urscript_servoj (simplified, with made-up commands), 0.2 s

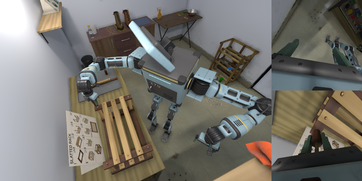R joints 106 59 -79 96 92 -102 -154, 486 -367 289, 0 0 -100, -18 98 0, 29. L joints 116 101 -117 134 -103 80 -145, 261 435 135, 0 0 -100, 0 -100 0, 110. Torso joints 484. Base. Camera 690 284 1084, -46 -44 -77, -60 80 -9
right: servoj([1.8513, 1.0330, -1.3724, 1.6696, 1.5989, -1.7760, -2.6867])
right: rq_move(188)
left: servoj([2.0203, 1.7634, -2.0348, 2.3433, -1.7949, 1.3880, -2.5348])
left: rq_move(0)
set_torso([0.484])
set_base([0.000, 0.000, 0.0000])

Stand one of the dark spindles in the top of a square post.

right: servoj([1.8307, 1.0369, -1.3762, 1.6763, 1.5876, -1.7555, -2.6870])
right: rq_move(255)
set_base([0.000, 0.000, 0.0001])
